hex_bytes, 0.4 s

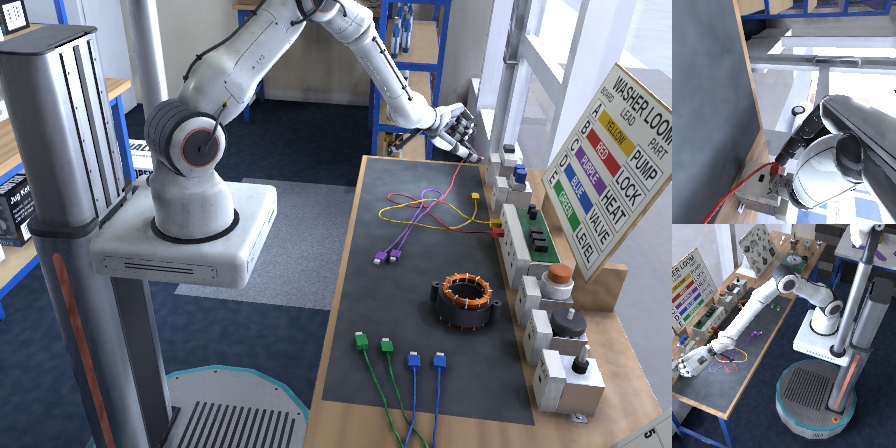R 394 623 1405, 80 60 -7, 12 -5 99, 4, tips 19 47 177, 23 81 178, 10 64 89, -15 60 80, -31 59 73. Base. Camera 1555, 1 52 85, 100 -3 0

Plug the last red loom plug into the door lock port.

862806856808804822FFF800800800800800800800800800800800800800800800800800800
